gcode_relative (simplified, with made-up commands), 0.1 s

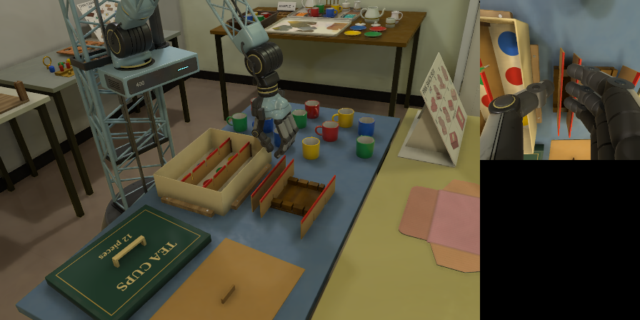R 769 40 124, 9 3 -100, 95 29 9, 17, tips 0 -21 176, 30 19 178, 0 19 178, -30 19 178. Base. Camera 1525 -777 767, -64 56 -52, 69 72 -8

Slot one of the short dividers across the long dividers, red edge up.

G91 G1 X0.8 Y0.4 Z-0.9 A0.0 B0.0 C0.0 S17.3
